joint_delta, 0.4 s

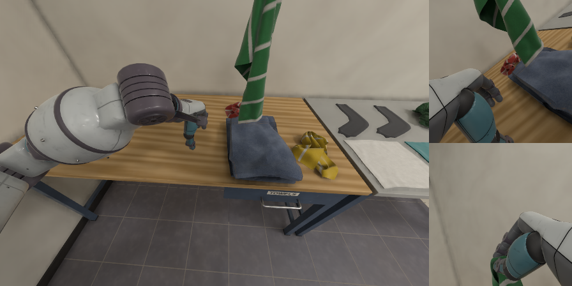R joints 128 58 -62 108 89 -30 65, 744 -104 1445, 21 91 -36, 86 1 51, 0, tips 20 48 153, 30 65 155, 6 59 154. L joints 92 47 -52 140 45 -97 62, 600 99 997, 13 -2 -99, -97 18 -13, 75, tips 21 -10 153, 30 -106 155, 6 -106 155. Torso joints 373. Base. Head 5 45. Camera 236 7 1325, 70 6 -71, 9 -100 0

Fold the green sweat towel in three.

R500500500500499500501500t505529488i499478490m501492496 L500500500500500500500499t500500500i500500500m500500500 B476570499
